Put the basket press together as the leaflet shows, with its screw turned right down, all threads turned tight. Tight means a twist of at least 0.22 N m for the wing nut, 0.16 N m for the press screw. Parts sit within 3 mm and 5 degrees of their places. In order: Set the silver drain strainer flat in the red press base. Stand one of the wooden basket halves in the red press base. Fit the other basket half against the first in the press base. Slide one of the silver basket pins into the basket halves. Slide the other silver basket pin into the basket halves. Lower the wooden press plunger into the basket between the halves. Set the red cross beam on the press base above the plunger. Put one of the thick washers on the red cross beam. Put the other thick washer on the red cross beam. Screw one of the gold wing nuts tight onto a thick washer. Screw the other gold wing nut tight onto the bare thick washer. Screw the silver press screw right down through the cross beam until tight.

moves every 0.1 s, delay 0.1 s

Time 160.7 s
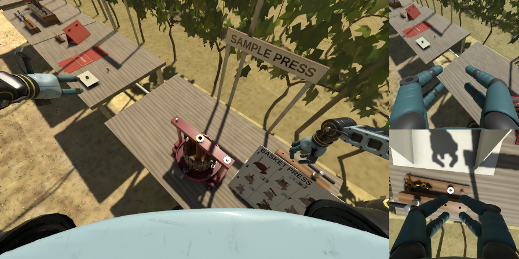C559 R621667309497600493421501562019t518482631i519518631m481517631r481483631e628565252 L398591344496564576600500505039t519528631i519472631m481472631r481528631e375550229

R507557493505511497500
R505538495504508497500
R502521496
hold
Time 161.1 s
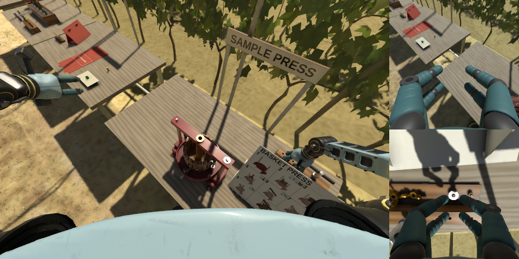C559 R624687307499600499431500572019t518482631i519518631m481517631r481483631e624575257 L398591344496564576600500505039t519528631i519472631m481472631r481528631e375550229

hold
hold
hold
hold
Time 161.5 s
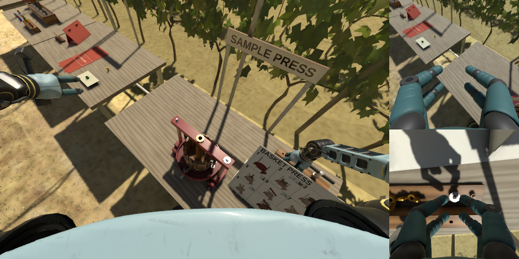C559 R624691307500600500432500574019t518482631i519518631m481517631r481483631e623577258 L398591344496564576600500505039t519528631i519472631m481472631r481528631e375550229

hold
R499499500
hold
hold
R499500499
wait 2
R500509499
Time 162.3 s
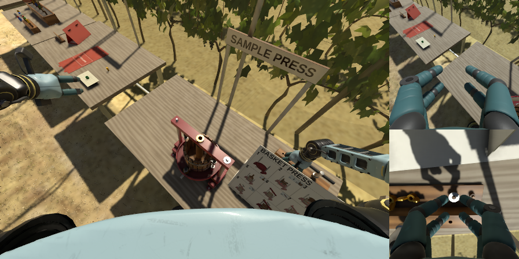C559 R624691307500600500432500574019t518482631i519518631m481517631r481483631e623577258 L398591344496564576600500505039t519528631i519472631m481472631r481528631e375550229

R500518499
R500524499
R499524499
R499521499
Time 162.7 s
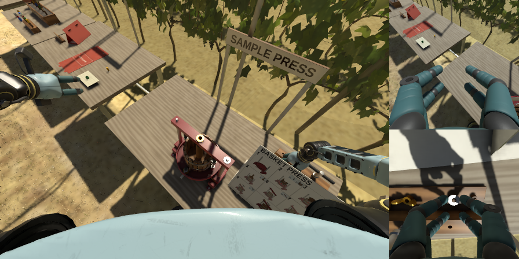C559 R624695307500600500432500574019t518482631i519518631m481517631r481483631e621580259 L398591344496564576600500505039t519528631i519472631m481472631r481528631e375550229

R500518499500500500500t500506500i500495500m500495500r500505500
R500512499
Rt500506500i500494500m500495500r500505500
Rt500506500i500494500m500495500r500505500
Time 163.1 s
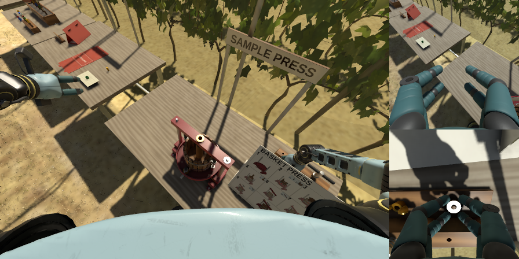C559 R624702307500600500432500574012t518487631i519515631m481514631r481486631e618586261 L398591344496564576600500505039t519528631i519472631m481472631r481528631e375550229

Rt500506500i500494500m500495500r500505500
Rt500506500i500494500m500495500r500505500
Ri500494500m500495500r500505500
Rt500502499i500498499m500499499r500501499
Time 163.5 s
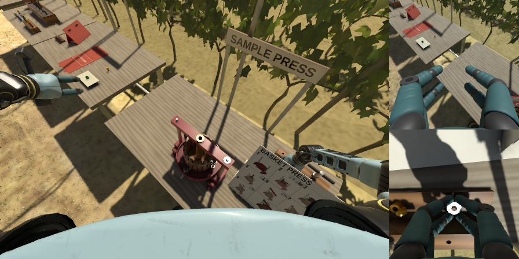C559 R624703307500600500432500574000t518493632i519508631m481509631r481491631e617586261 L398591344496564576600500505039t519528631i519472631m481472631r481528631e375550229

Rt500507497i500491496m500492497r500508497
R500500499t500511495i500485493m500486494r500514494
Rt500513494i500482491m500483492r500517492
Rt500510495
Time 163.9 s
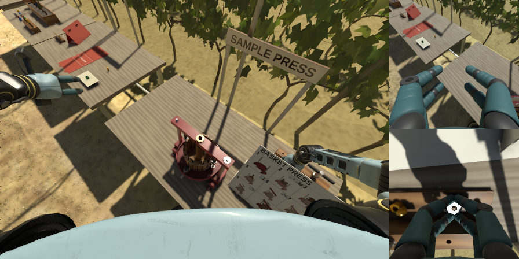C559 R624703307500600500432500574000t519497630i519505631m481506630r481495630e617586261 L398591344496564576600500505039t519528631i519472631m481472631r481528631e375550229

Rt499508496i500486493m500488494r500512494
hold
R500497500m500489494
R499487501t499507496i500487493r500511494
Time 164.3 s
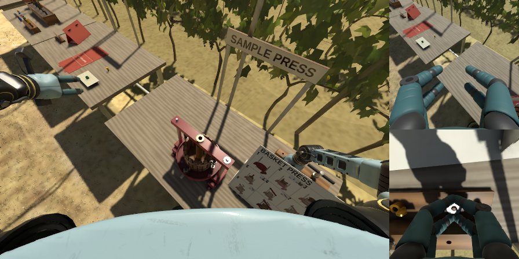C559 R624703307500600500432500574000t520498630i519504631m481503630r481497630e617586261 L398591344496564576600500505039t519528631i519472631m481472631r481528631e375550229

R496474505500499500500t499507497m500490495
R486462517500497500500i500486493r500512494
R476455531500496500500t499507496i500486492m500489494
R468452542500495500500t499506497i500488494m500491495r500510495
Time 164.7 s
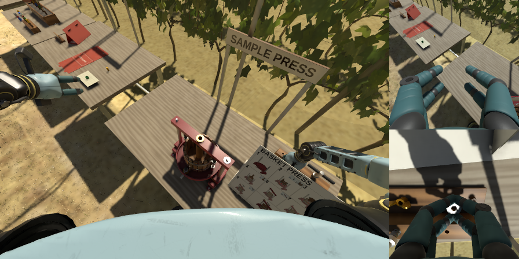C559 R622696309500600500431500573000t520498630i519504631m481502630r481497630e620581260 L398591344496564576600500505039t519528631i519472631m481472631r481528631e375550229

R464451546500495500500
R462451548500494500500t499507496i500486492m500489494r500512493
R461452547500494501500i500486493r500512494
R460452546500494501500r500513493
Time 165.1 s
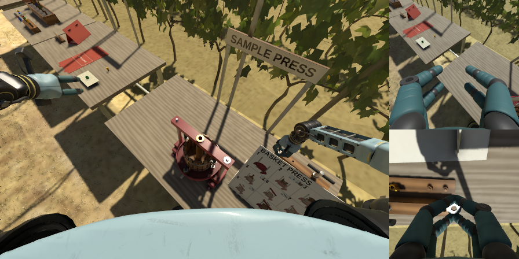C559 R611679324500600500427500568000t520498630i519504631m481502629r481496630e621577264 L398591344496564576600500505039t519528631i519472631m481472631r481528631e375550229

R456453543500494501500t499508496i500485492m500488494
R451454539500493500500
R446457534500493500500
R441460529500492500500m500488493e479496531
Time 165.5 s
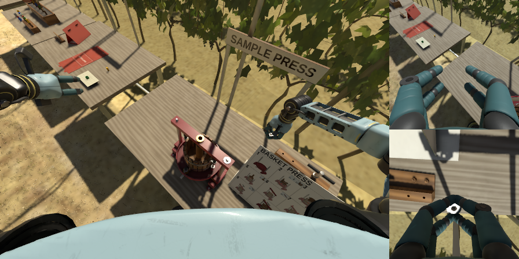C559 R596663340500600500422500563000t520499629i519504631m481502630r481496630e616576273 L398591344496564576600500505039t519528631i519472631m481472631r481528631e375550229

R437463523500492500500
R432467517500491500500
R430471511500491500500
R428475505500491500500
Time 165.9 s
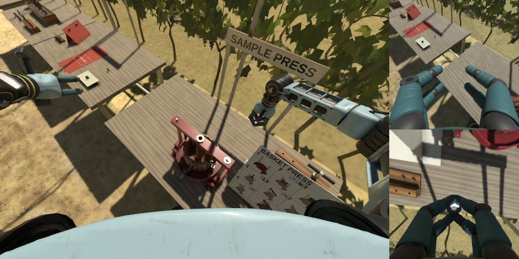C559 R574649349500600500416500555000t520499629i519504631m481502629r481496630e609575283 L398591344496564576600500505039t519528631i519472631m481472631r481528631e375550229

R426477501500492500500
R425480497500491501500
R425482494500491501500
R425483492500490501500
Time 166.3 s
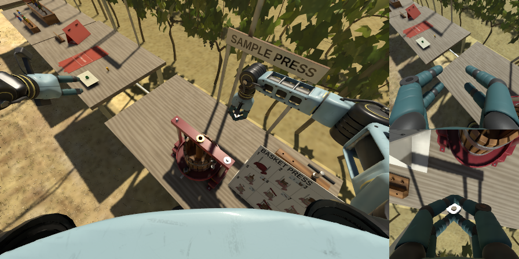C559 R549641350501600500411501546000t520499629i519504631m481502629r481496630e598576293 L398591343496564576600500505039t519528631i519472631m481472631r481528631e375550229

R425483492500488500500
R426483491500486500500
R426482491500483501500
R426482489500479501500
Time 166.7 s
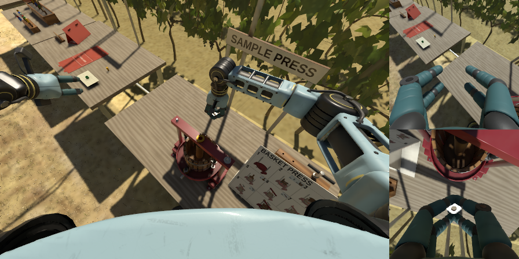C559 R522635348501600499406501533000t520499629i519504631m481502629r481496630e582575300 L398591343496564576600500505039t519528631i519472631m481472631r481528631e375550229

R427482488500473501500
R431483487501465501500
R438487486501461501500
R455499488501467501500
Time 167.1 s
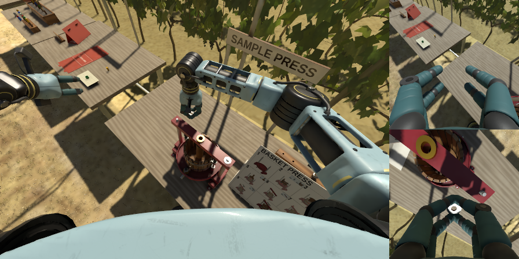C559 R497630344501600499400501503000t520499629i519504631m481502629r481496630e562573304 L398591343496564576600500505039t519528631i519472631m481472631r481528631e376550229

R472512492500477501500
R488514496
hold
R501502499501499500500
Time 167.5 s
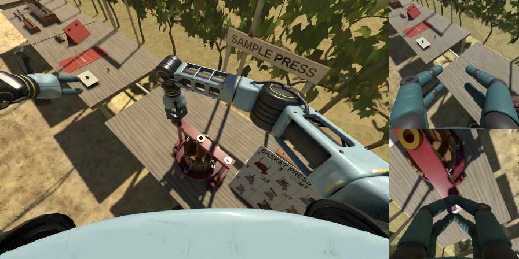C559 R484631342500600499404500471000t520499629i519504631m481502629r481496630e550572303 L398591343496564576600500505039t519528631i519472631m481472631r481528631e376550229

hold
hold
hold
hold
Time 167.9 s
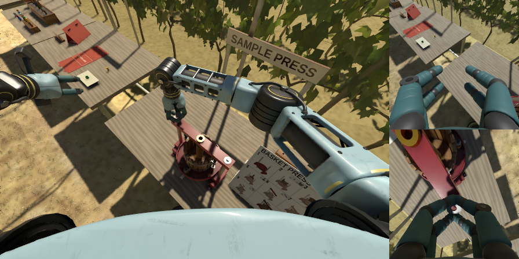C559 R484632342501600500405500470000t520498629i519504631m481502629r481496630e550572303 L398591343496564576600500505039t519528631i519472631m481472631r481528631e376550229

R502499498
R503499498
hold
hold
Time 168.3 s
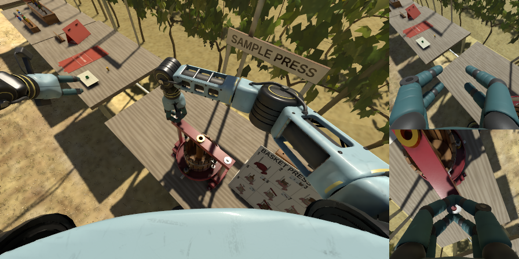C559 R484632342501600500405500470000t520498629i519504631m481502629r481496630e550572303 L398591343496564576600500505039t519528631i519472631m481472631r481528631e376550229

hold
R501502499499500502500
R502505499498500503500
R502507499
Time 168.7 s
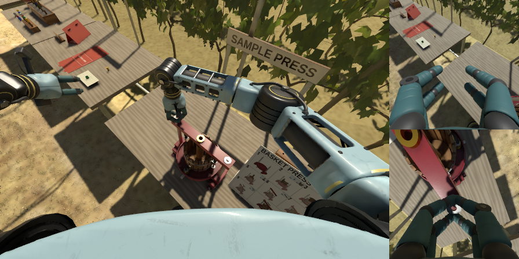C559 R484632342499600499405499470000t520498629i519504631m481502629r481496630e551572303 L398591343496564576600500505039t519528631i519472631m481472631r481528631e376550229

R502507499
R501507499
R501506499
R501504499
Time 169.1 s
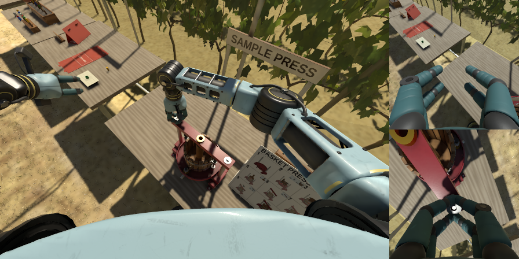C559 R484635342498600498405497470000t520498630i519504631m481502629r481496630e551574303 L398591343496564576600500505039t519528631i519472631m481472631r481528631e376550229

hold
hold
hold
Rt499506497i500487493m500490495r500512494
Rt499498499i500496496m500499498r500502497
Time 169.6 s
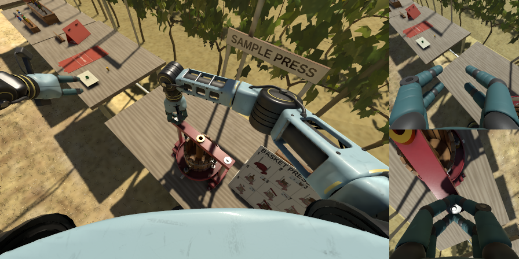C559 R484636342498600498405497470000t520498630i519504631m481502629r481496630e551574303 L398591343496564576600500505039t519528631i519472631m481472631r481528631e376550229

Rt499489501i500508499m500510501r500492500
Rt499486502i500512501m500514502r500488501
Rt499486502i500513502m500515503r500487502
Rt499491501i500509501m500509501r500489501
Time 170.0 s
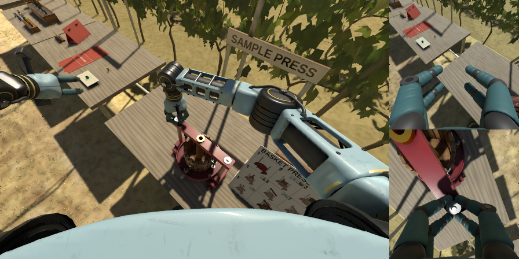C559 R484636342498600498405497470008t519488631i519512630m481511630r481489630e551574303 L398591343496564576600500505039t519528631i519472631m481472631r481528631e376550229

Rt499494500i500503500m500503500r500492501
Rt500497500r500496501
Ri500499500m500499500r500501500
Rt500500501r500503500
hold
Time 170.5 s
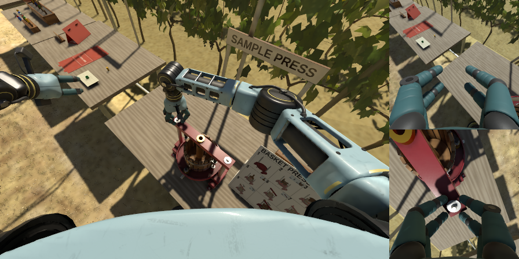C559 R484636342498600498405498470019t518481631i519516631m481516631r481481631e551574303 L398591343496564576600500505039t519528631i519472631m481472631r481528631e376550229

Rt500501501r500502500
hold
Rt501501500r500501500
R501494499t501502500
R501482498
R511472497500497501500t500503499i500496499m500497499r500504499
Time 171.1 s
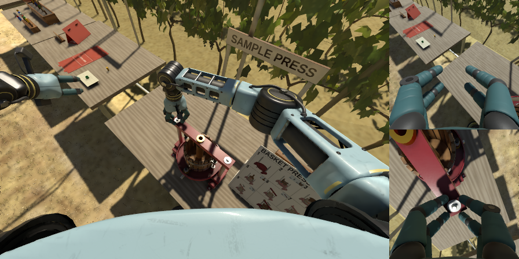C559 R484635342498600498405498470017t519483632i519516631m481516631r481484631e550574303 L398591343496564576600500505039t519528631i519472631m481472631r481528631e376550229

R530470494500491502500t500507497i500491497m500491497r500510497
R551475492499485504500t500503499i500497499m500497499r500503499
R567483489499480505500t500505499i500495498m500494498r500506498
R575489488499478505500t500498502i500504502m500503502r500496502
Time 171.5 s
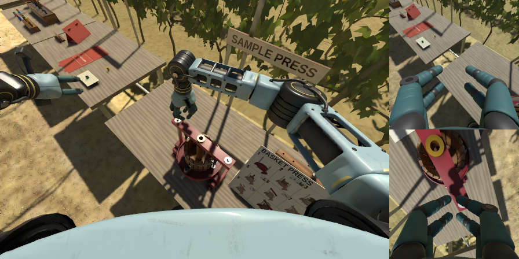C559 R495626340495600498409495459007t519488630i519511629m481511629r481489630e562571305 L398591343496564576600500505039t519528631i519472631m481472631r481528631e376550229

R578491487499476504500t500497501
R578492487498476504500i500504502
R577492487498476504500
R577494487498476504500r500499500
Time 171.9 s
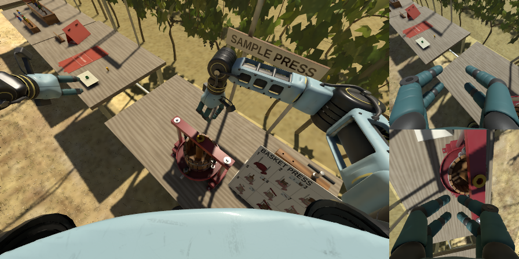C559 R520622336490599495424490436012t519486631i519514631m481513631r481486631e588571299 L398591343496564576600500505039t519528631i519472631m481472631r481528631e375550229

R578496486498475504500
R578499485498475503500
R578503482498475503500
R576509480498475502500
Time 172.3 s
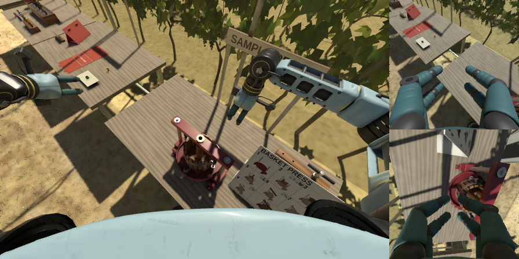C559 R546621332488599491446485417013t519485631i519514631m481514631r481486631e608568287 L398591344496564576600500505039t519528631i519472631m481472631r481528631e375550229

R575514478498474502500
R572519476497474501500
R570523475497474500500
R567527474497474500500
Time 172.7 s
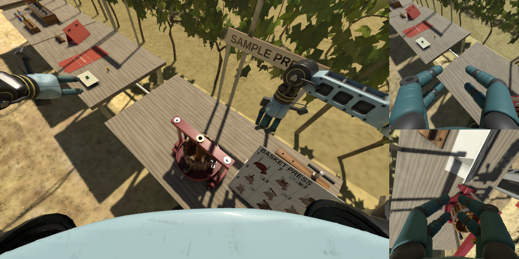C559 R572626325489598485474482405013t519485631i519514631m481514631r481486631e621565272 L398591344496564576600500505039t519528631i519472631m481472631r481528631e375550229

R564532472497475499500
R561536470497475498500
R558539469497476498500
R555542468498476497500
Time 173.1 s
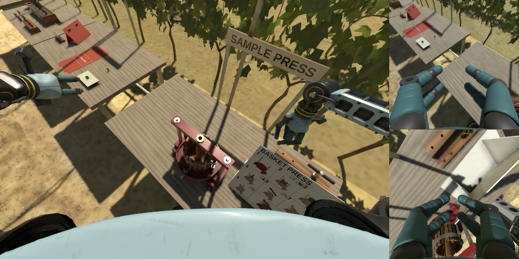C559 R594638315495598479504479402013t519485631i519514631m481514631r481486631e626563260 L398591344496564576600500505039t519528631i519472631m481472631r481528631e375550229

R553545468498476497500
R551547467498476497500
R550547467498477496500
R549547466498477496500
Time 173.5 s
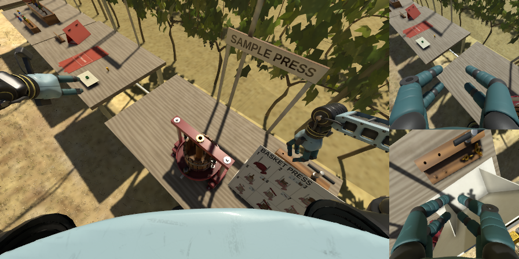C559 R613654304504597475530475408013t519485631i519514631m481514631r481486631e628562254 L398591344496564576600500505039t519528631i519472631m481472631r481528631e375550229

R549547466498477496500
R549548466498477497500
R549548467498477497500
R548548467498477497500
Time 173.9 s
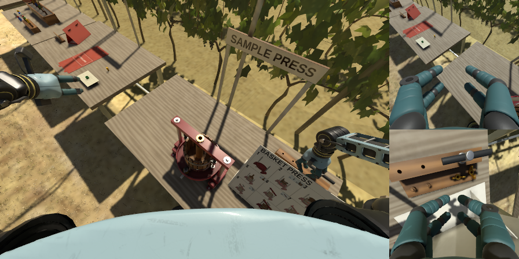C559 R630671293514596475553471420013t519485631i519514631m481514631r481486631e628564252 L398591344496564576600500505039t519528631i519472631m481472631r481528631e375550229

R547547468499477496500
R542542471499480497500e495517507
R534533476499484497500
R523521485500489498500
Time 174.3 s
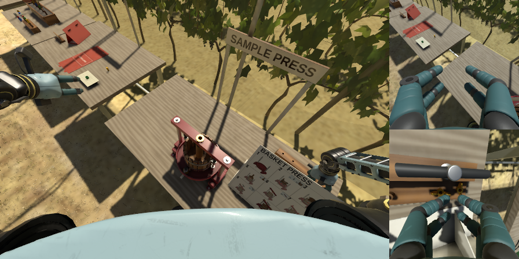C559 R647687282524594477571467437013t519485631i519514631m481514631r481486631e627570253 L398591344496564576600500505039t519528631i519472631m481472631r481528631e375550229

R511511492
R503504497
hold
hold
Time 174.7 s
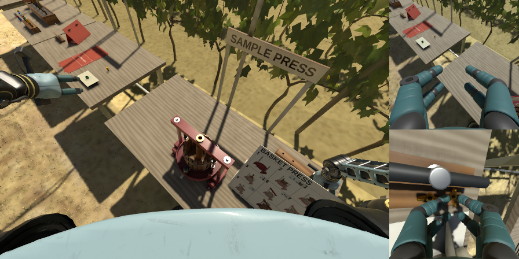C559 R651691279526594479575466443013t519485631i519514631m481514631r481486631e626572254 L398591344496564576600500505039t519528631i519472631m481472631r481528631e375550229

hold
hold
hold
R499500500
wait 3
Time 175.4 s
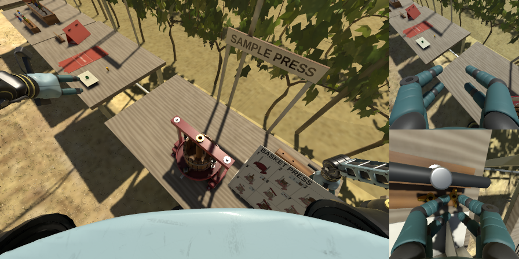C559 R651691279527594479575466442013t519485631i519514631m481514631r481486631e626572254 L398591344496564576600500505039t519528631i519472631m481472631r481528631e375550229

R503508497
R506516494500500499500
R508522493
R507521493
R505518495
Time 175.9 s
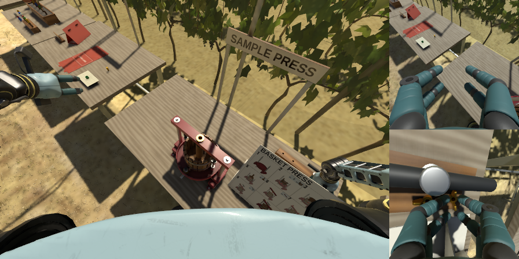C559 R652695278527594479574466442013t519485631i519514631m481514631r481486631e624576256 L398591344496564576600500505039t519528631i519472631m481472631r481528631e375550229

R503514496
R501509498
hold
R500501499
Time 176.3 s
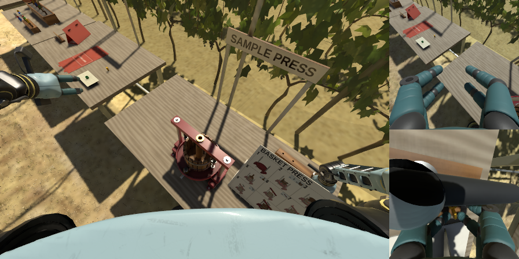C559 R654700277527594479574466442013t519485631i519514631m481514631r481486631e621581257 L398591344496564576600500505039t519528631i519472631m481472631r481528631e375550229

Rt500505500i500495500m500495500r500505500
hold
R500500499t500505500i500495500m500495500r500505500
Rt500505500i500494500m500494500r500505500
